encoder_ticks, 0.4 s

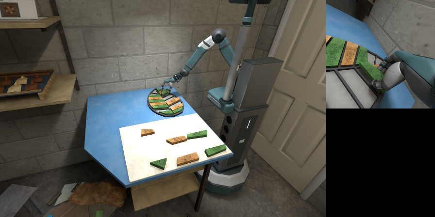R joints -53 30 120 -16 12, 377 458 53, 0 20 -98, 72 68 14, 33, tips 15 22 124, 21 70 125, 4 70 124. Torso joints 567. Base. Camera -853 915 711, 79 -28 -54, -32 -95 2
1444,2384,3417,1869,2180,33,15,22,124,21,70,125,4,70,124,567,0,0,2048

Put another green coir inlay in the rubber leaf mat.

1444,2409,3415,1846,2176,18,16,31,122,21,64,124,4,68,124,567,0,0,2048
